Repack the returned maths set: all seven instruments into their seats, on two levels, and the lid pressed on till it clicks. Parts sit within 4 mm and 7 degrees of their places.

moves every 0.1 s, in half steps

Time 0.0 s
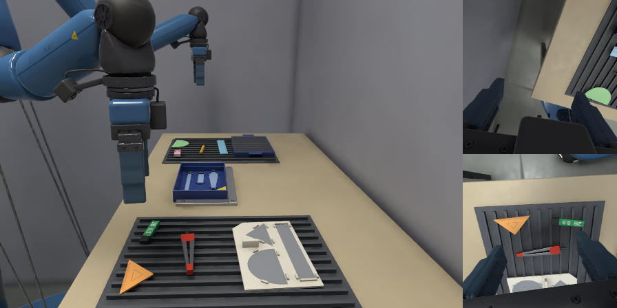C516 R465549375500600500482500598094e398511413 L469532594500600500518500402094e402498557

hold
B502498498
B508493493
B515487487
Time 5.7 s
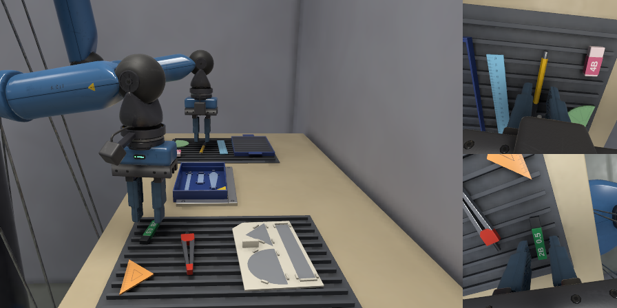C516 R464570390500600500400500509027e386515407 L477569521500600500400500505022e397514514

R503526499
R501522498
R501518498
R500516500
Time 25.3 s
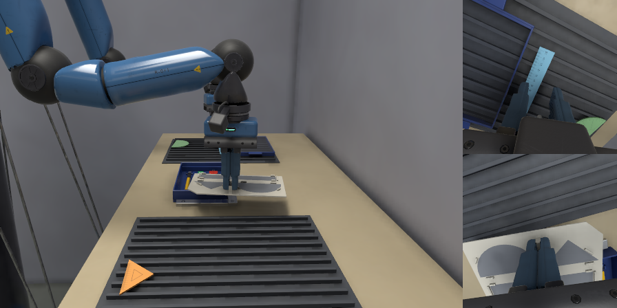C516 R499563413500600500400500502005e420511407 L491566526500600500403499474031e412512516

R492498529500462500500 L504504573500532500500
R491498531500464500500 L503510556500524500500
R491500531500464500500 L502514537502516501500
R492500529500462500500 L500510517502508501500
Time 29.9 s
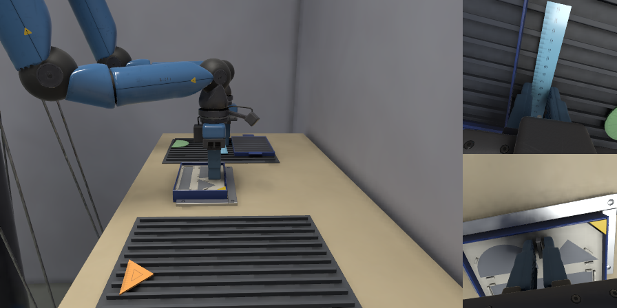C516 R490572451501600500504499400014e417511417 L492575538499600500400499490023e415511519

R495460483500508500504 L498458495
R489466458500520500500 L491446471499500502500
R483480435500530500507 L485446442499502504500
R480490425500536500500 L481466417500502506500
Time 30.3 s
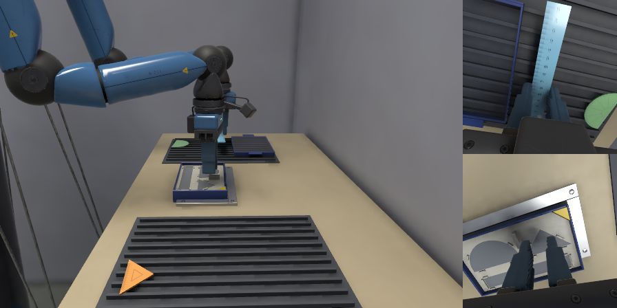C516 R487565440501600500487500401021e413512413 L490565529498600500400498491023e413511517

R481498421499536502503 L477488403500502506500
R481502421499536502500 L476500400497502508500
R480502423500536500504 L476500400497502508500
R482500426498536499500 L476500400497502508500
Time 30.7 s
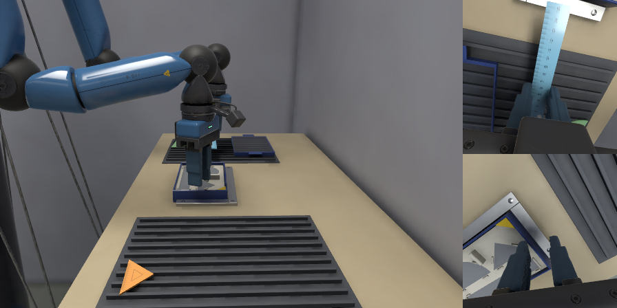C516 R483566423500600500459500409028e405514408 L484564507492600500401492493023e409512512

R482500426498536499503 L474500400497502508500
R480500425500536500500 L475500398500502506500
R479502422499538502503 L476500398500502506500
R480502423497538501500 L476500398497502508500
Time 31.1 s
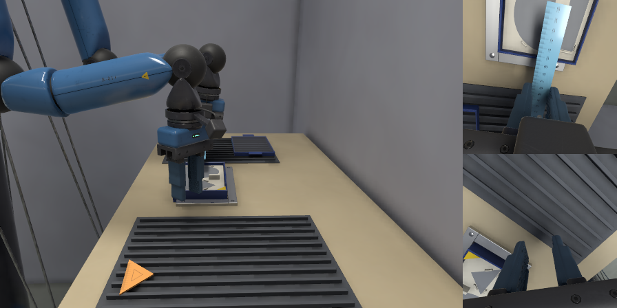C516 R478566406500600500435500424034e400515406 L479564484487599500401487494023e409512508

R480502423498536499503 L476500400497502508500
R482500424498536499500 L477502403497502508500
R482500424500536500503 L478504407498502506500
R480500425500536500500 L483508428499500504500
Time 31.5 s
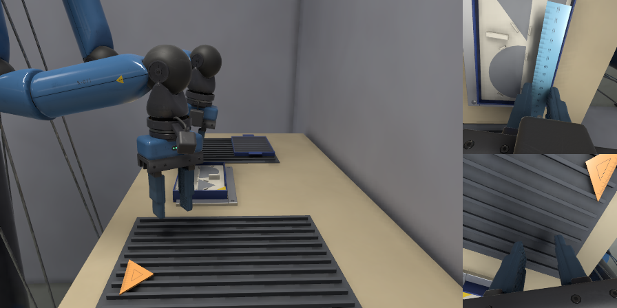C516 R474566389500600500416500445040e396515405 L473565464482598500402482496023e413511501

R480500425497536501504 L491514454499500504500
R480500423497536501500 L497510480
R482500424500536500503 L498502495
R482502426500536500500
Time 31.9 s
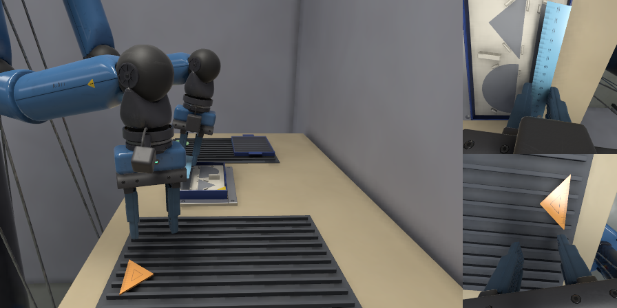C516 R470566372500600501404500471047e397515404 L473566459481598499402481496023e414510499

R482504430497534501500
R486510444497526501500
R492516463498516499500
R495510483500508500500
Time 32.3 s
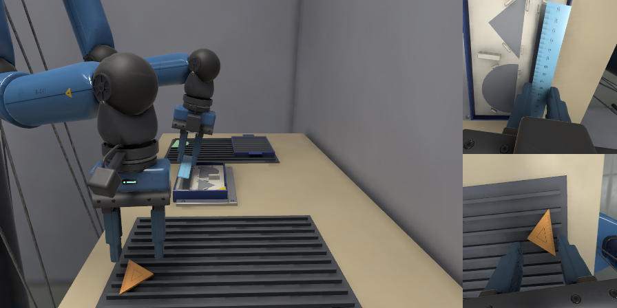C516 R467569361500600500401500488047e399515402 L472566459481598499402481496023e414510499

hold
R500500500
hold
L500502500
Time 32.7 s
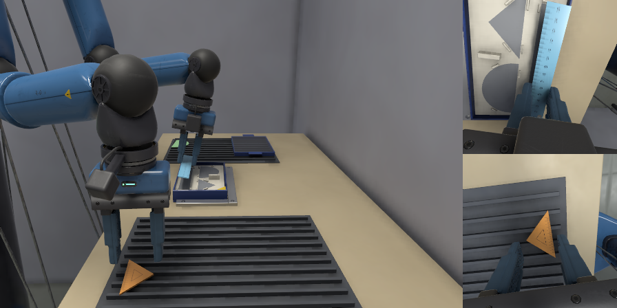C516 R467569361499600500401499489047e399515402 L472567459481598499402481496023e414510499

R500510500 L500510500
R502524501 L501516498
R502526501 L501520498
R500522500498500499500 L500518500
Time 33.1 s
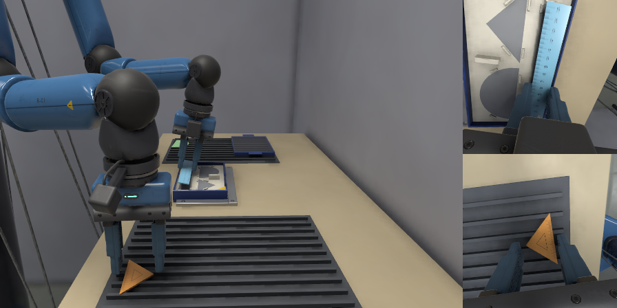C516 R467574361499600500401499489047e399515402 L473570459481598499402481496023e414510499

R500518500 L500516500
R499514502 L500512500
R500508500 L500506500
hold
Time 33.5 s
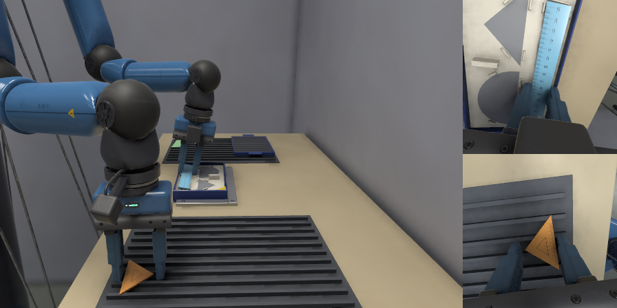C516 R467576361500600499401500488047e399515402 L473573459481598499402481496023e414510499

hold
R498500499500500500460 L500500500500500500510
R498500499500500500460 L500500500500500500506
R500500500499500502460
hold
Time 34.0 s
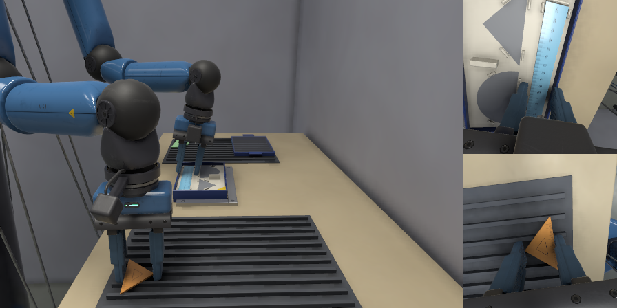C516 R467576361499600499401499488039e399515402 L473573459481598499402481496033e414510499

R500500500500500500461
hold
R498496499 L499496502
R498478499 L499478504
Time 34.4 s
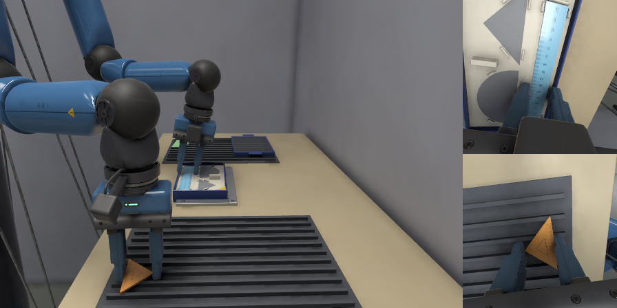C516 R467575361499600499401499488039e399515402 L473572460481598499402481496029e414510499

R501456504 L498462512500502500504
R508446532 L491462543501502498500
R514450562500502500500 L485474578499502496508
R518470587 L481488595500502494500
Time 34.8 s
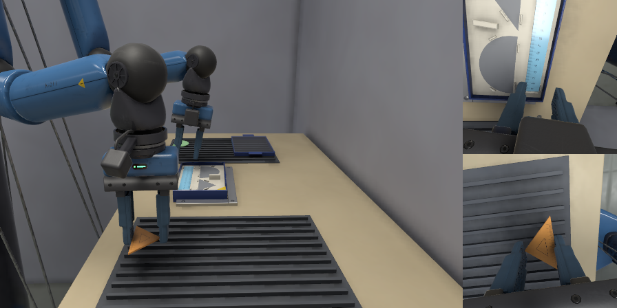C516 R470565370500600499401499489039e398515403 L471565471484599499401484497037e409512503

R522488601502502501500 L482498600500502494504
R525498604502504501500 L482502600500504494500
R525502602 L483504598502504494504
R524502602503502499500 L483504598502504494500
